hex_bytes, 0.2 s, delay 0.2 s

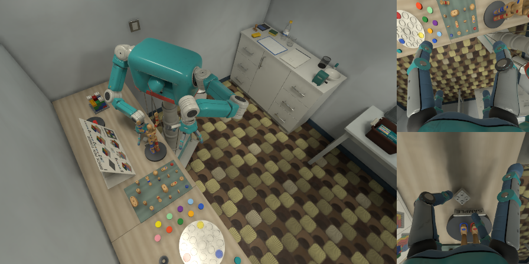R -319 1249 765, 0 100 0, 98 0 -21, 53, tips 0 -33 123, 91 0 113, 0 33 123, -93 0 112. L 3 804 495, 0 100 0, -91 0 41, 126, tips 0 73 123, 73 0 123, 0 -73 123, -73 0 123. Base. Camera 1321, 6 84 54, 100 -7 0

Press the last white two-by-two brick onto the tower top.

8027F981080080080093B800800800800800800800800800800800800800800800800800800000800800800800800800800800800800800800800800800
